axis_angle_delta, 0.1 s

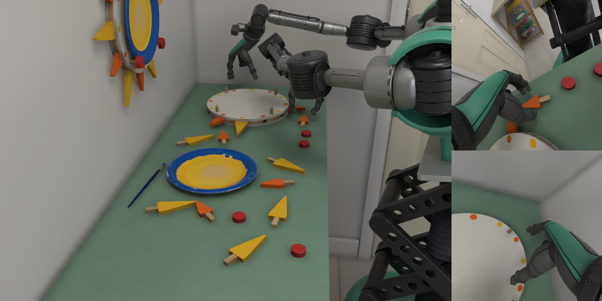R 706 -276 82, -19 5 -98, 94 -29 -20, 96, tips 16 -12 123, 24 105 124, 7 106 125, -10 40 66, -21 39 60. L 441 -163 43, 1 0 -100, 91 41 1, 42, tips 15 -18 125, 24 -76 125, 6 -75 125, -10 -40 66, -22 -39 60. Base. Camera 18 1131 603, 42 -78 -46, -89 -46 -3

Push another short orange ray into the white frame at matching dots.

right position: 0.0 0.0 0.0; thumb: 0.0 0.0 0.1; index: 0.0 0.0 0.0; middle: 0.0 0.0 0.0; ring: 0.0 0.0 -0.1; little: 0.0 0.0 0.0
left position: 0.0 0.0 -2.1; rotation: -0.11 -0.76 -0.64 0.2; gripper: 4.3; thumb: 0.0 0.0 0.0; index: 0.0 0.0 0.0; little: 0.1 0.0 -0.1
base: 0.0 0.0 0.0
